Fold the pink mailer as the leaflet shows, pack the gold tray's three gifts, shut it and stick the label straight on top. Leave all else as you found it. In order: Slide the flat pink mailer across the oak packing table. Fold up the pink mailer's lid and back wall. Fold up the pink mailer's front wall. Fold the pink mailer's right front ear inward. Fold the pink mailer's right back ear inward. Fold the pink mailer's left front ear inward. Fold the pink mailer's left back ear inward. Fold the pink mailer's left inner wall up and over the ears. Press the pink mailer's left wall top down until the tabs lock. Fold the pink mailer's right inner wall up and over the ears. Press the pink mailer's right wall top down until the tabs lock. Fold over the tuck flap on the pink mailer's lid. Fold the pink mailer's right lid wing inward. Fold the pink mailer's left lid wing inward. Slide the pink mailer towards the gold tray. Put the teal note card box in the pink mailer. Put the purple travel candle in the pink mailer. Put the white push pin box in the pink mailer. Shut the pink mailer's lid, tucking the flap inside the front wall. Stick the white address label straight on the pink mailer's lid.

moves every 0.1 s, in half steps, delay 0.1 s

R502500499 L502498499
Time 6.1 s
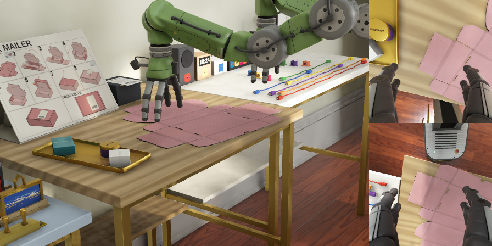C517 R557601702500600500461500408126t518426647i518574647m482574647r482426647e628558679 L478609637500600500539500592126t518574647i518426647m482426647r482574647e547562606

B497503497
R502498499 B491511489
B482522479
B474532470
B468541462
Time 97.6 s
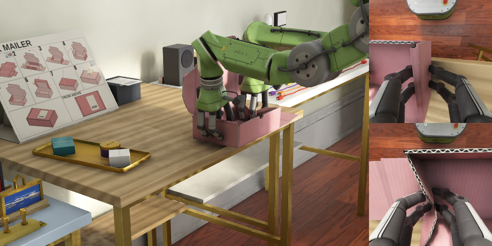C517 R544629671496600501440499420000t517497645i518509646m482509647r482497645e616563638 L514626627507598519438519424003t518501643i518482644m482483644r482502643e566564563

L501500502500500500500
hold
hold
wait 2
L502494506495500504500t500489494i500517493m500520492r500481489
L505490509491500508500t500501500i500501500m500501500r500499500
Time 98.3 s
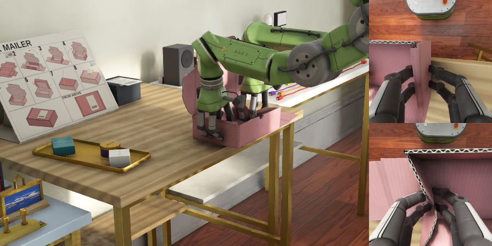C517 R544630671496600501440499420000t517497645i518509646m482509647r482497645e616563638 L514626627506598519438519424003t518501643i518482644m482483644r482502643e566564563

L505490509488500510500i500499500m500499500r500501500
L503494507486500511500t500500499i500498500m500498500r500500499
L502498506486500511500t500500499i500498500m500498500r500500499
L502498506488500510500t500501499i500497500m500497500r500500499
L501498504492500506500t500514501i500490501m500490501r500513500
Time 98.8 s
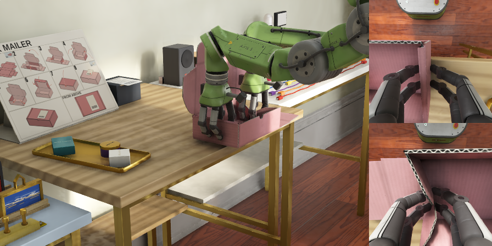C517 R544630671496600501440499420000t517497645i518509646m482509647r482497645e616563638 L514625628497600508437505422009t518505644i518480644m482481644r482506645e566563566

Lt500519502i500490502m500490502r500519501
L502498499498500501500t500517502i500493502m500493502r500518501
L502500499t500507501i500498501m500498501r500509501
L501496502i500501501m500501501r500502501
L503476503i500503500m500503500
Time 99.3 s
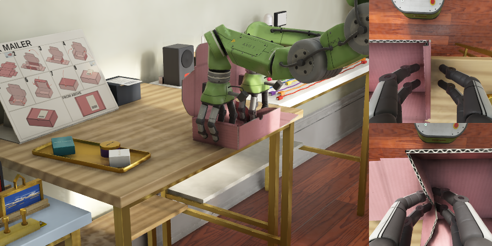C517 R544630671496600501440499420000t517497645i518509646m482509647r482497645e616563638 L514625628494600505437500422038t518525646i518471646m482471646r482525646e566563566

L504454502499498498500i500504500m500504500
L506446501i500504500m500504500
L503448500497498497500
L493464488
L484484477
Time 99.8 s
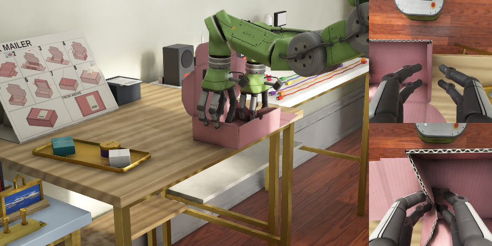C517 R544630671496600501440499420000t517497645i518509646m482509647r482497645e616563638 L515614629495600504438500421033t518524646i518475647m482476647r482524647e566559567

L486504480
L491516489
L497522497
L500526497498500501500
L500526497i500501501
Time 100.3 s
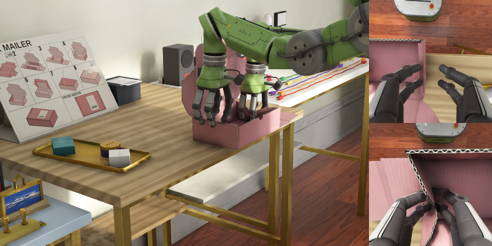C517 R544630671496600501440499420000t517497645i518509646m482509647r482497645e616563638 L512614625496600504438501421033t518524646i518475645m482476647r482524647e565559566

Li500501502
Li500501503
hold
R506512501t502526483i500460472m500456469r500536473 Li500501504
R510502500502500499500t502520488i500467480m500463477r500529481
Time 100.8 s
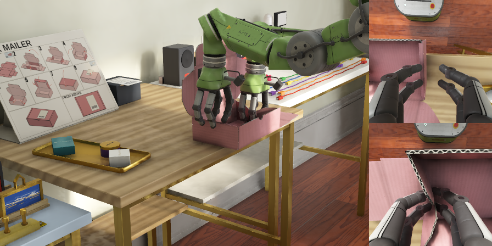C517 R544630671496600501440499420000t517497645i518509646m482509647r482497645e616563638 L512614625497600505438502421032t518524646i518476645m482476646r482524647e565559566

R513488500504502502500t502517490i500472484m500468482r500525485 Lm500499500
R518480509505502503500t502514492i500475487m500472485r500521488 Li500500504
R520482518t501510495i500482492m500479490r500515492 L501518494t500504501i500495504m500496500r500503500
R520488522t500503499i500493498m500492497r500505498 L504496502499500506500t500509501i500487504m500491500r500509500
R517492525t500499500i500499500m500499500r500499500 L510476512502504509500t500514500i500478503m500486500r500514500
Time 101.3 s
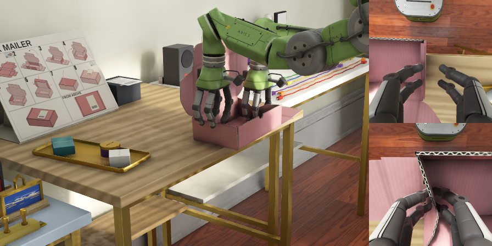C517 R546627672494600503439499421000t517497645i518510646m482510648r482497645e619563636 L512614625497600505438502421031t518525646i518478646m482475647r482525647e565559566

Rt501499500i500501500m500500499r500499500 L520474530507508512500t500515500i500475500m500484500r500516500
R505492503t501499499i500501499m500501499r500499499 L527480545513510516500i500487498
R505476496t501498499i500502499m500502499r500498499 L531492547514512517500i500497498
R505458496t500493500i500505499m500505499r500494500 L531496547515512516500i500504499
R507436502494500502500t501485501i500511500m500510499r500486501 L529496548515512516500i500503499
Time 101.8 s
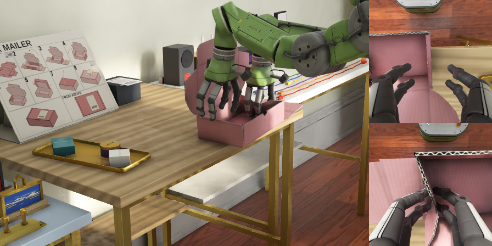C517 R549624675495600504439500421002t517494645i518512647m482512647r482493645e621563637 L516610634488598512433501426073t518542647i518453648m482458647r482542647e569560565

R517424512485500504500t501484501i500513500m500511499r500484501 L525502549514512514500i500502499
R540446530471500508500i500508501m500508500 L519528552514512514500
R559480545455500511500 L510558551511510514500
R570500551447498514500t500499500 L499576537508506509500
R571504553447498514500t500498500i500501500m500502500r500497500 L493600523
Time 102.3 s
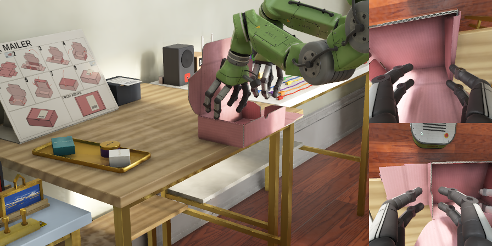C517 R556610680489598484439480423032t518476646i518524647m482523647r482477646e623556642 L521613648475594525426498433075t519548646i518457646m482457647r482543647e572564565

R573518554449498513500 L489614514t499488502
R481508502503500497500 L486508509500500497500t501485503i500498500m500498500r500503500
Lt501482503
Lt501482502m500498500
Lt501487501
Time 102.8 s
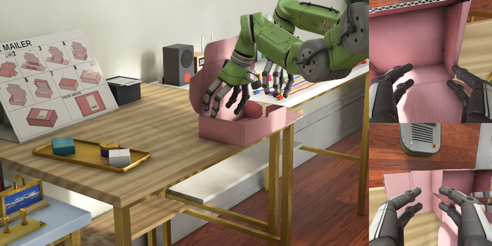C517 R562611685484593466441463428035t518474646i518525647m482525647r482474646e624554648 L519614652468593520427489432075t518547646i518456646m482456647r482545647e572564569

hold
R505500503 L507514499506502495500t501493500i500502500m500502500r500499500
R528500521490500503500 L525502505510504490500t501496500i500504500m500504500r500496500
R560502542477502506500 L547490513513508484500t500492499i500510499m500510499r500491499
R580508548469504510500 L542516517513508484500t500486499i500514499m500514499r500486499
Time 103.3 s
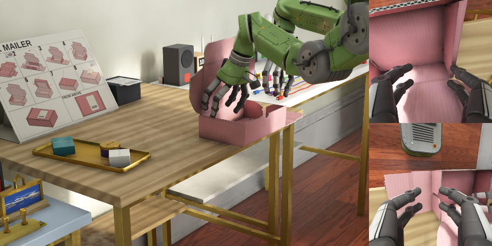C517 R565611686483592464442461428035t518474646i518525647m482525647r482474646e624554649 L520613651471593524425493434076t518549647i518457646m482457647r482544647e572564568

R588520545466502509500 L521556516508504491500t500498500i500498501m500498500r500501500
R585530534468500508500 L504586512504502492500i500493501
R570538529469498507500 L496610511t500494502
R491506508499500498500 L491508508499500498500t501489503
R454492501 L487506506501502494500t501484505i500499500
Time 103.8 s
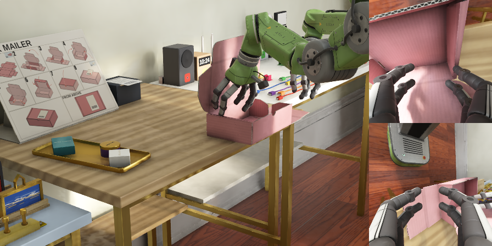C517 R589615695474575439446436445035t518474646i518525647m482525647r482474646e629551663 L527614655470592525425493435081t517555644i518458647m482458646r482542647e573564571

Lt502485503
Lt500498500
Lt500503499
Lt500505499
R514502501498500501500 L507496499t500502499i500502500m500502500r500498500e499488498
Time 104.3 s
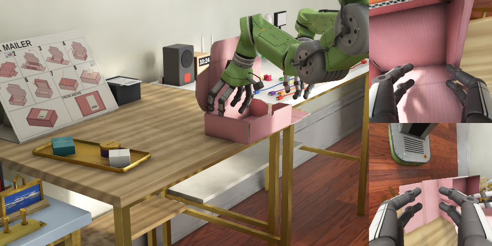C517 R582614695477579443444441441035t518474646i518525647m482525647r482474646e628550661 L524615656473593526424496436065t518539647i518457647m482457646r482542647e572565569

R534512513491500502500 L509500505502500499500
R552516522488500502500 L516500507503502497500t500499500
R558516520488500504500 L524500504502502496500
R551508515491502505500 L527496501502502496500
R536504507494500502500 L527494501503502497500
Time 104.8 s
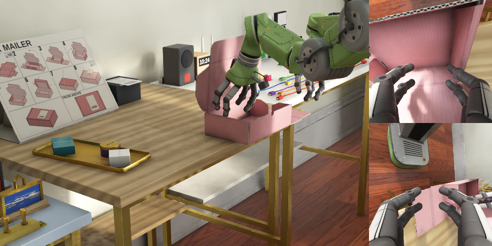C517 R592617699474574438446436446035t518474646i518525647m482525647r482474646e631549667 L528614658475593528423499436066t519541647i518459647m482459646r482541647e573563568

R517502502 L523496502503502497500
R504500499
L502500499
hold
hold
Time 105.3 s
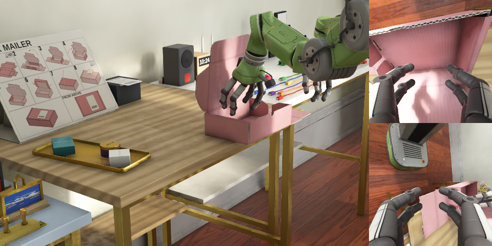C517 R597617700474572436446434448035t518474646i518525647m482525647r482474646e632549669 L533614659477593530422501437066t519541647i518459647m482459646r482541647e574563568

hold
L502500496
R501498494 L499500493
R499498493 L500500490
hold
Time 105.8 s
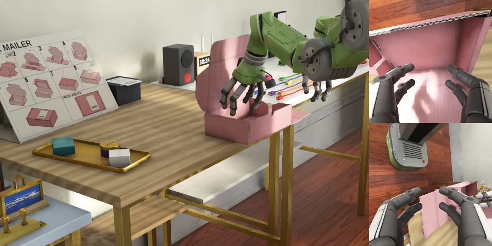C517 R597617700474572436446434448035t518474646i518525647m482525647r482474646e632549669 L533614658477593530422501437066t519541647i518459647m482459646r482541647e574563567

hold
hold
L489534506
L480566514497500500500
L483566511
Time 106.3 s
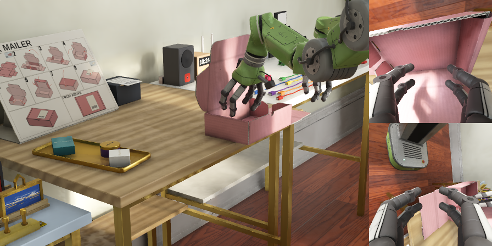C517 R597617699474572436446434448035t518474646i518525647m482525647r482474646e632549669 L532616658477593530422501437066t519541647i518459647m482459646r482541647e574564568

L491546505
L497534500
L499528498
L500528497
L499536496
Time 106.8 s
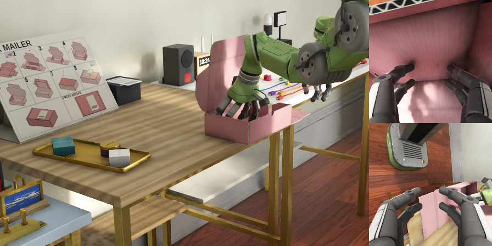C517 R597617699474572436446434448035t518474646i518525647m482525647r482474646e632549669 L529628661477593529422501437065t519541646i518460646m482459646r482541647e572566571

L498538494
L498538494
Lt500499501i500499502
Lt500498501
Li500499503
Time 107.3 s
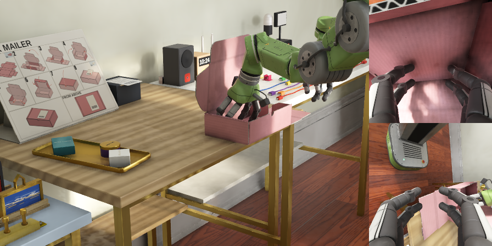C517 R597617699473572436446434448035t518474646i518525647m482525647r482474646e632549669 L529628661477593529422500437065t518541646i518460645m482459646r482541647e572566572

L498536494500498500500
R494502502
R491502505 Lt501498501i500498503
hold
L498538494i500498503
R497502503 Lt501497501
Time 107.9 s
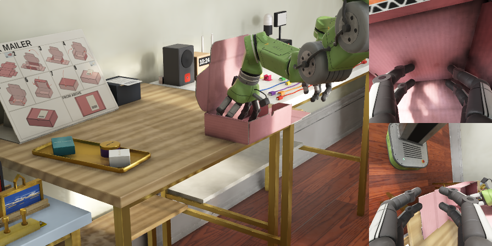C517 R596617699474572436446434448035t518474646i518525647m482525647r482474646e632549669 L529628661477593529422501437065t518541646i518460646m482459646r482541647e572566572

Li500497503
R497504503
R494524505497500500500 L498538494t502497501i500497503
R489550509494500502500
R485562510494502502500 Li500497503
R485558507494502502500
R481538492e493528503 Le503508495
